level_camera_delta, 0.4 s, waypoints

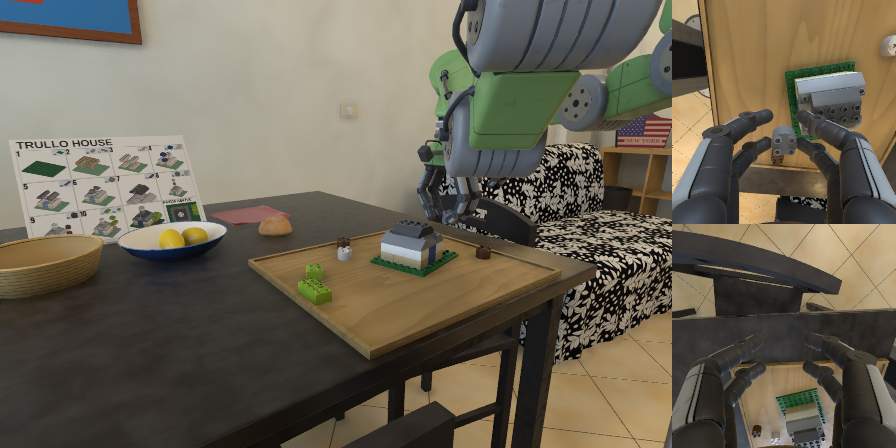R 387 151 999, 0 100 0, 54 0 -84, 45, tips 18 -31 147, 18 30 147, -18 30 147, -18 -30 146. L 216 178 735, 0 100 0, -63 0 78, 25, tips 19 21 146, 18 -20 147, -18 -21 147, -18 22 148. Base. Camera 303, 0 26 97, 100 1 0

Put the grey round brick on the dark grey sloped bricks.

R500500500500500500499t500500500i500500500m500500500r500500500 L442485533500483500501t500500500i500500500m500506498r500494498 B500500500
